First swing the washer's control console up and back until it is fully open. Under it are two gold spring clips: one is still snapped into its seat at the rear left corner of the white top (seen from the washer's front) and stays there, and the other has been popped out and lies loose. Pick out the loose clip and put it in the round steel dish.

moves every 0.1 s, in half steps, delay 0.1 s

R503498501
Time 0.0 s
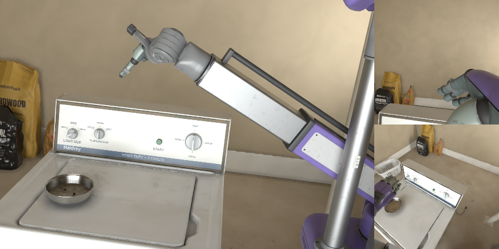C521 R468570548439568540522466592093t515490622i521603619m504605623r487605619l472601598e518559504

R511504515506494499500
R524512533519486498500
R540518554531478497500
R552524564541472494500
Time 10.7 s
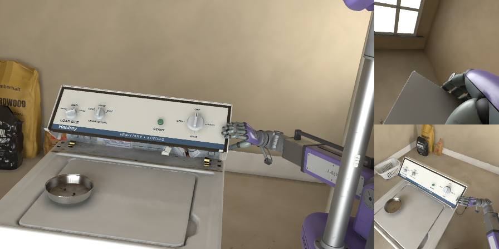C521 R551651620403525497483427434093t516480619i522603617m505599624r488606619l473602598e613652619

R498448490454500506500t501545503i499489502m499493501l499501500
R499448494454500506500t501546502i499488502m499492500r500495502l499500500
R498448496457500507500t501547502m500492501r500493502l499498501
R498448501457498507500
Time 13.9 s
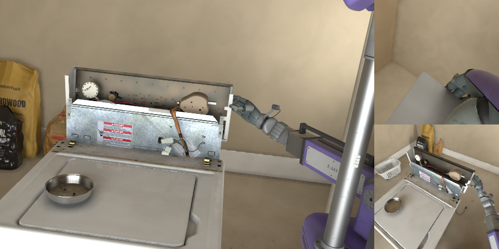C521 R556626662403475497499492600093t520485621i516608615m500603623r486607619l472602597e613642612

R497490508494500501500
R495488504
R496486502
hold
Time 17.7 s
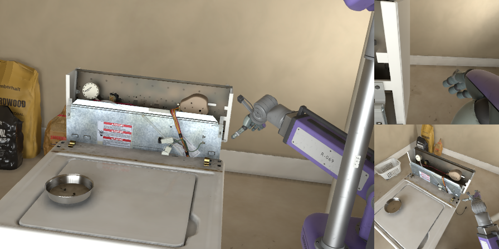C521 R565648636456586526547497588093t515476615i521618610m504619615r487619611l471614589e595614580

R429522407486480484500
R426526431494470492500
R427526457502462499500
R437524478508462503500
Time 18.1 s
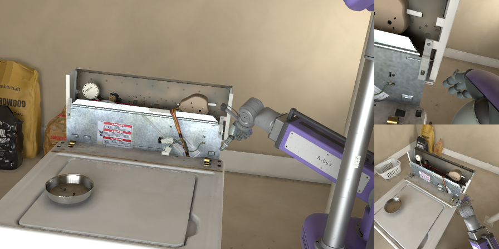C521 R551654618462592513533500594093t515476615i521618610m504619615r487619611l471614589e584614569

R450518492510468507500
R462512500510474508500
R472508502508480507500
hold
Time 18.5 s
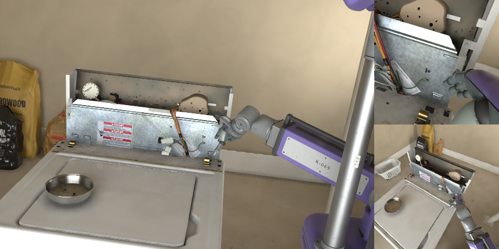C521 R541657616457590510512494599093t515476615i521618610m504619615r487619611l471614589e582619568

hold
R503498501501500502500
hold
hold
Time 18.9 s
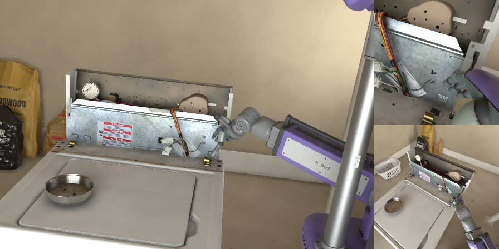C521 R539658616456589510509493599093t515476615i521618610m504619615r487619611l471614589e582620568

Rt500501501i500498502m500497501
Rt500504503i497495504m500477504r500487505l500497503
Rt502509505i496490507m501444498r500454506l501476513
Rt500512505i495488506m502431481r502425484l505441509
Rt502510504i497491504m502444469r504430463l509428485
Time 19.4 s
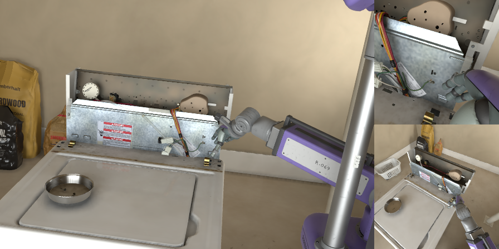C521 R539658616455589510509493599093t515480618i519613614m504593619r487602617l471607594e582620568

Rt502506502l509446472
Rl506476473
Rt498501500m500497495
R501500502t497502500i500499501r500499497l502498493
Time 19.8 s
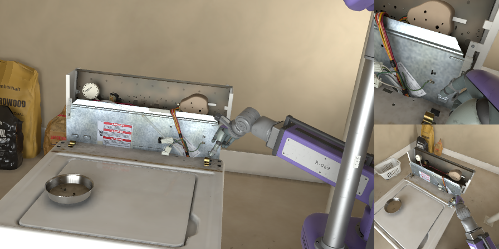C521 R539658616455589510509493599066t518490622i516604618m506538589r491532581l480534577e582620568

R503508512502498508500t498506500i500496502
R503518525502498514500t499508500i499493502
R503528536503498521500t500510500i500491503
R501536539504498522500t500511500i500490502
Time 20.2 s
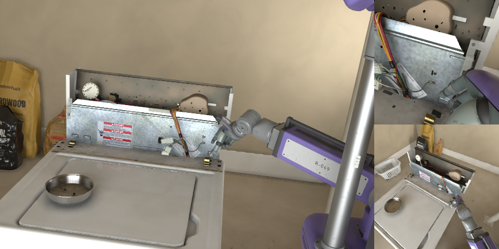C521 R539660619451587510509493599058t515496622i516600620m506536587r491531579l481532571e584623570

R503540540504498522500t500505500i500492502
R503538536504498518500t500504500i500498501
R503534531504498514500t500503500i499500500
R503528525503498512500i500497501
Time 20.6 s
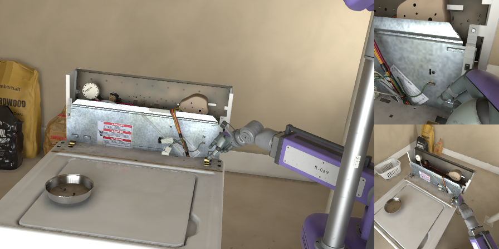C521 R539667626439579511508492599044t515504622i515590622m506536587r491531578l481532571e588633576

R503518516
Rt500506500i500492501m500500499r500500498l501500499
Rt500498500i500499500m501500500r500500499l501500500
Rt500499500i500499500
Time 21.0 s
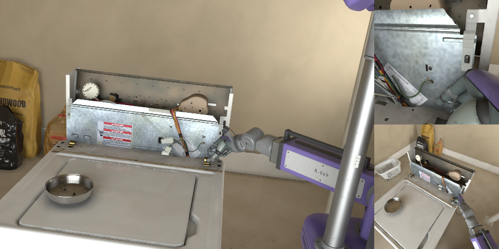C521 R538671630435575512508491599039t515508622i515587623m506536587r491531578l482532570e589638579

Rt500499500i500502500
R502502499i500494501
R499510498t500504500i500490501
R497516499t500507500i500489500m499500500
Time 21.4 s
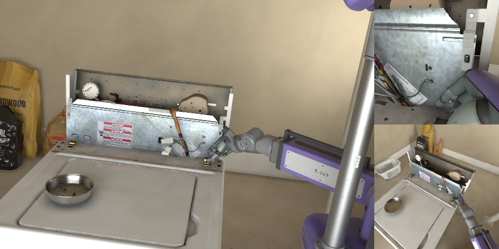C521 R539672630435575512508491599037t515508622i515583623m507536587r491531578l482532570e589638579

R497520499t500510500i500492500
R499520498t500509500i500495500
R501516497t500507500i500494500
R502510499t500506500i500492500
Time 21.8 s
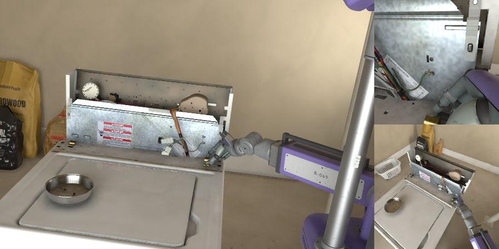C521 R538676630435575512508491599022t515518622i516573623m506536587r491531578l482532570e589641579

Rt500506500
Rt500497499
Rt500502499i501492499m500499498r500500498l501500499
Rt500507498i501488498m501498496r500499496l501499496
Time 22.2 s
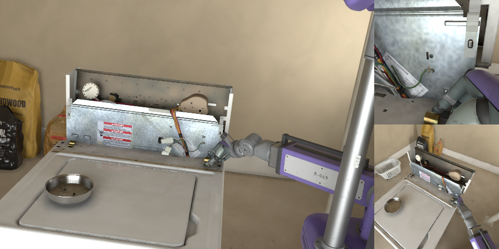C521 R538677630435575512508491599018t516519622i516568623m506536587r491531578l482532570e589642579

Rt500511498i501488498m501498496l502499496
Rt500514497i501487497m501498496r500499496l502499496
Ri502487497m500498496r500499496l502500496
Rm500498496r500499496l501499496
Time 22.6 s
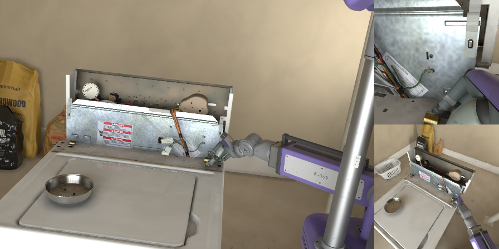C521 R538677630435575512508491599016t516520622i515566623m507534582r492530574l483531565e589642579

Rt500512497m500499496r500499496l501499496
R499484498500498500500m500499496r500499496l501500496
R498462496t500512498m500499496r500499496
R486438489501496502500t500513497m500499496r500499496
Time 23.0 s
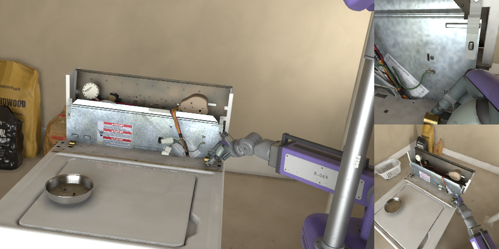C521 R537675630435575511507491599015t515519622i516566623m507532577r492529569l484530560e589642579

R468424477501492502500t501510499i501492499m500499496r500500496l500500498
R446428463501488502500t501501500i500498500m500500497l500500499
R433440454503484501500t500498501i499501501m500501498
R432462452503486503500t499500502i498509502m499504511r499502509l499501509
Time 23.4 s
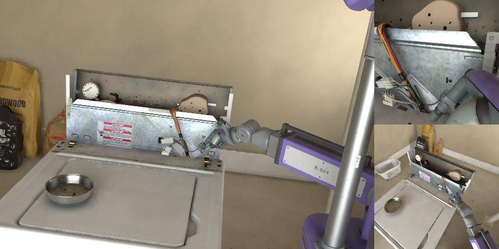C521 R530662624434575508501491600002t516528621i517557621m507532573r492529566l483530557e585631577

R458484471l499501510
R486494489i499507501m500504510
Rt500501500m500502506r500501503l500501503
Rr500501503l500501502
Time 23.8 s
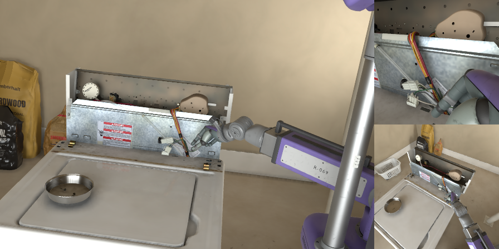C521 R522658619433574506497490599007t515529622i515566623m506536584r491530576l482531566e579628573

R509504500501502497500t500498500i500503500l500501502
R524514504498502492500t500494500i500506500l500501504
R537522505499504487500t500491500i500509500
R543528507499504487500t500489500i500511500l500500502
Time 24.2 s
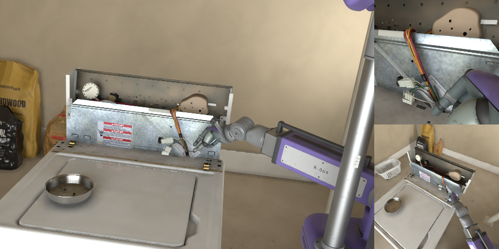C521 R525660620436577506497490599013t515525622i515570623m506536587r491531578l482532569e580629573

R541530503499504487500t500489500i500511500
R537528503499504487500t500488500i500511500
R531524501499504489500t500491500i500509500
R522522501498504492500t500494500
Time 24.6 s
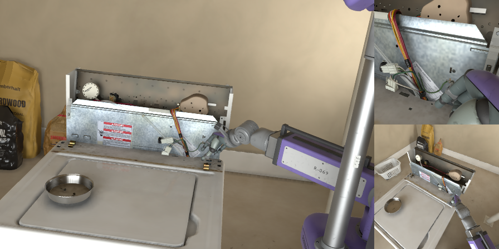C521 R533667621443582507499491600033t515512622i515584623m506536587r491532579l482532570e583631573

R515516500
R509508500
hold
hold
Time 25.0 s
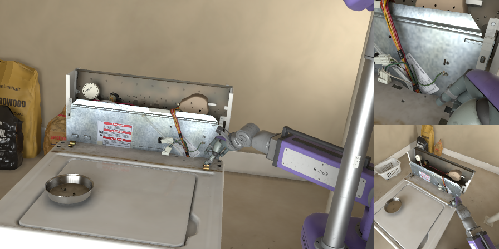C521 R535670621445583507501492600039t515508622i515587623m506536587r491532579l482532570e585633573

hold
R503510497495500503500t500504500i499496501
R506524493491500504500t500508500i499492501
R508532494489502505500t500511500i500489501
R506528495i500489500
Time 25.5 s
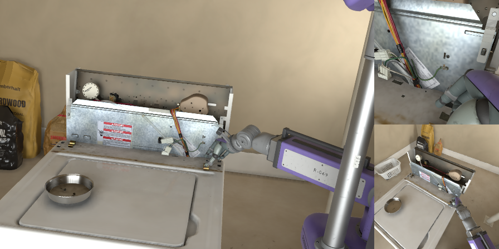C521 R536673620444583504501496600031t515513622i515582623m506536587r491532579l482532570e585634573

R505522497496500502500i500493500
R504516498t500503500i500496500
R502508499t500504500i500495500
Rt500506500i500493500
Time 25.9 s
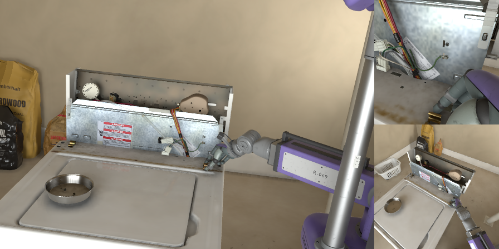C521 R536677619443582502501498600020t515520622i515573623m506536587r491532579l482532570e587638574

Rt501501499i501490499m500500499r500500498
Rt501505498i502487498m500499496r500499496l501500498
Rt501511496i502485497m500498496l501499496
Rt501514497i501489498m500498496r500499496l502499496
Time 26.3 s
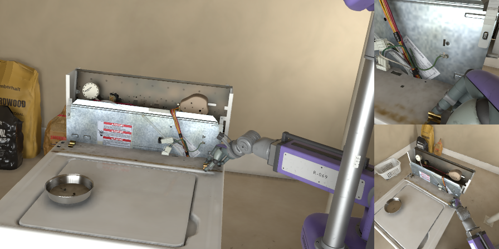C521 R536678619443582502501498600017t515519622i516565623m506536585r491531577l482532569e586638573

Rt501515497i501490498m500498496r500499496l502499496
Rm500498496r500499496l502500496
Ri502488498m500499496r500499496l501499496
R502486499t501513497m501499496r500499496l501499496
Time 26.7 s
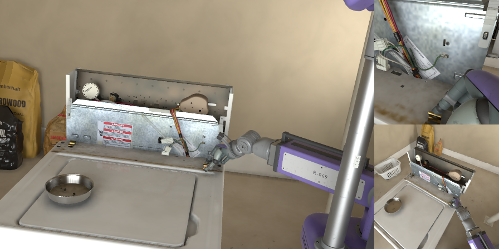C521 R536678619443582502501498600015t515520622i515566623m506533580r491530573l484531563e586638573

R499466498m501499496r500499496l500500497
R490444492501498502500t501512497i501489498m500499496r500499496l500500498
R472428482502492504500i501490498m500499496r500499496l500500498
R450426468502488504500m500499496r500500496l500500498
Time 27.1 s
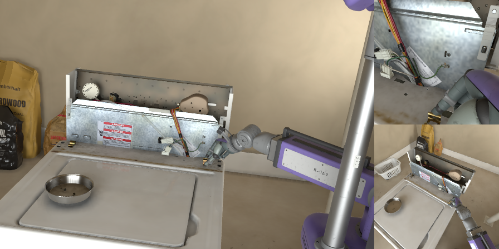C521 R535670618443582502500498600015t515519622i516564623m507532575r491529569l484530559e586634573

R430436457502486504500t502514497m500500497r500500496
R417456450502486504500
R411478444500486504500m500501498r500500497l500501500
R407492442501488506500
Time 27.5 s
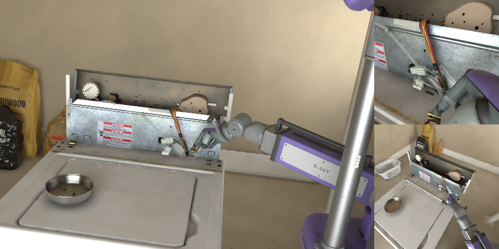C521 R520659609441581498491496600015t515518622i516564623m507532572r492528566l483530557e577625569

R405498442503488505500
R405498442502488504500
R404496441500488504500
R407498442500488504500
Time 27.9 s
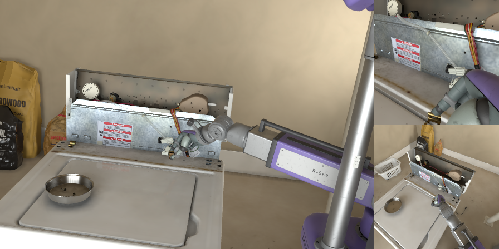C521 R500659597440579494483495598015t515518622i516564623m507533570r492528565l483531556e562625563

R405498442502488504500
R405498442502490504500
R405496442502490504500
R407496442500488504500
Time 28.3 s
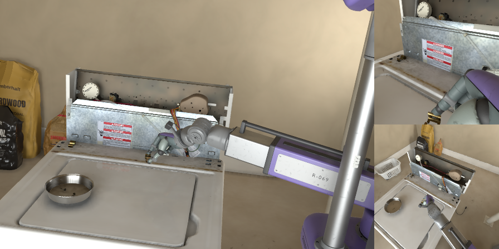C521 R481658585439578490476494597015t515518622i516564623m507533570r492528565l483531556e547625556

R405496442502488504500
R405498442502488504500
R405498442502488504500
R407496442500488504500
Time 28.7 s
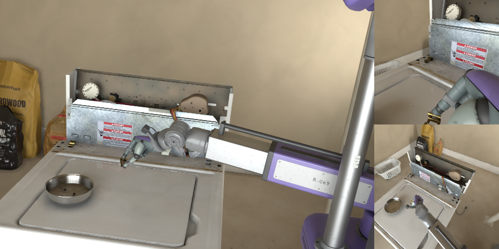C521 R461658573438577486469492595015t515518622i516564623m507533570r492528565l483531556e530626549

R408496443500490504500
R408496443502490504500
R405496442502488504500
R409498445500488504500
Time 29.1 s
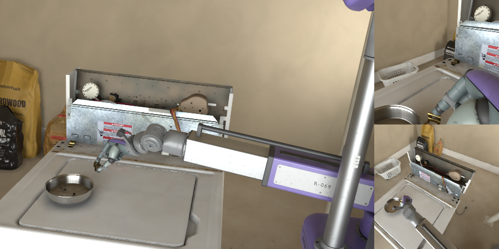C521 R442658561438576482462491592015t515518622i516564623m507533570r492528565l483531556e513626542

R412504448500488504500
R423510452502488504500
R432516458502488504500
R445518466502488504500
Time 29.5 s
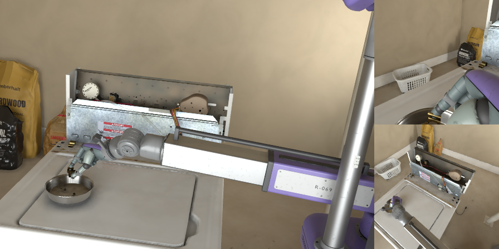C521 R425660551438575477455489588015t515518622i516564623m507533570r492528565l483531556e497628536

R455518474502490504500
R469514481500492504500
hold
hold
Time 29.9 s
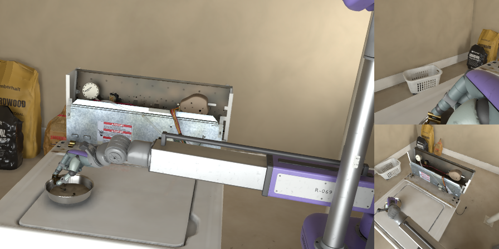C521 R416663545438574474449488585015t515518622i516564623m507533570r492528565l483531556e489632533

hold
hold
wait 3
R502498504
hold
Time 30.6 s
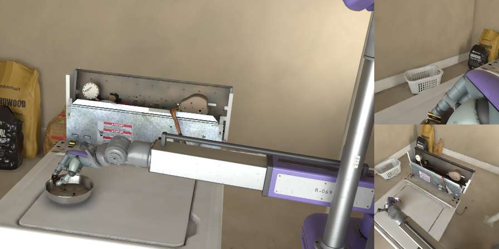C521 R416663546438574473449488585015t515518622i516564623m507533570r492528565l483531556e489632533

hold
hold
R503514503
R505532506
R505540506
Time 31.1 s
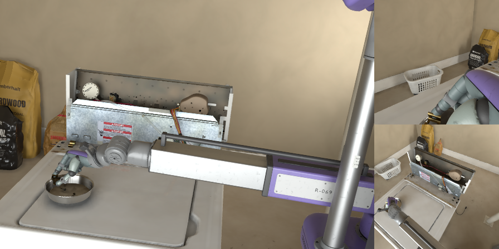C521 R416664546438574473449488585015t515518622i516564623m507533570r492528565l483531556e489633534

R504538505
R503530501
R503522501
R502510499
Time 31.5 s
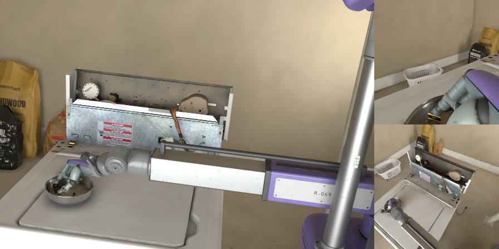C521 R416672547438574473449488585015t515518622i516564623m507533570r492528565l483531556e489640534

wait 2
R503498501
hold
Rt501507499i500495499
R503500501t501500500i500499500r500500501l501500500
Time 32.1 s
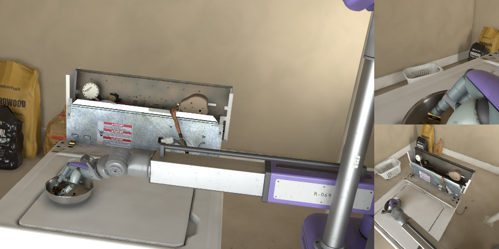C521 R417674547438574473449488585015t515518622i516564623m507533570r492528565l483531556e489642534

R503502501t500499500i500501500r500499500l501500500
Rr500500499l499500500
Rt499500500i500501500r500500499l499500500
Rt500499500i500501500
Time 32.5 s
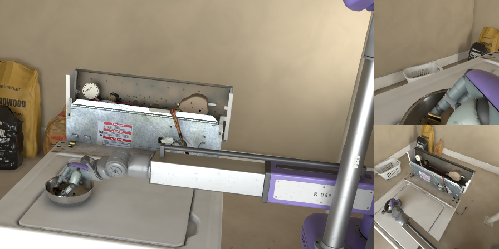C521 R417674547438574473449488585018t515516622i515566623m507533570r492528565l483531556e490642534

R500496500t500496499i500506500m500500501r500500501l501500501
R500492500t500493499i500512500m500502505r500500504l501499505
R502486499t500491500i500515500m500501510r500502509l501499508
R503476501t500491500i500515499m500500509l500500506
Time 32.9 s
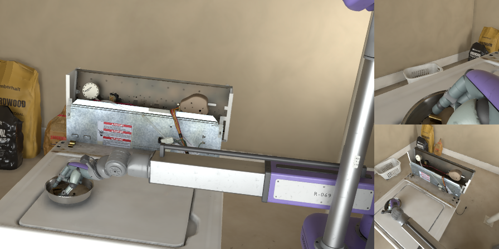C521 R416674547438574473449488585028t515511621i515574623m507534573r492528568l483530559e489642534

R504460500t500491500i500513499m499502509r500501505l500501505
R509440500t500490500i500511499m499503507r499502505l499502507
R522426499501500502500t500489500i500510498l499502507
R538418496500500504500t500489500i500510498m500501503
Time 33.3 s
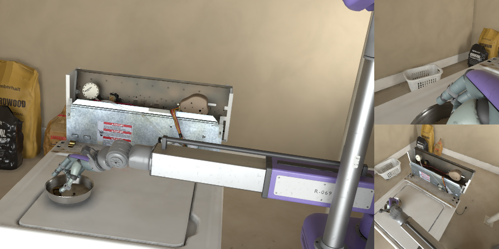C521 R417665547438574474449488585049t515499622i515591622m506536585r491531576l482532567e490635534

R551420492499500507500i500510497
R558430491498498510500i500508498
R558442491498498510500
R552450494498498510500
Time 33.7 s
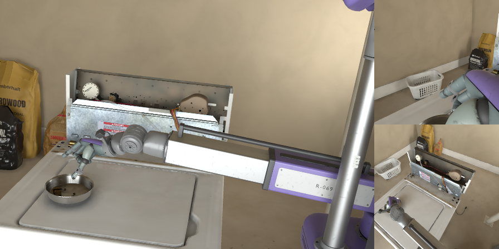C521 R427650545434570473449486585064t515491622i515602619m506536587r491532578l482532570e500624533

R546456494497498508500
R540464495498498505500
R527474496500500504500
R514486498
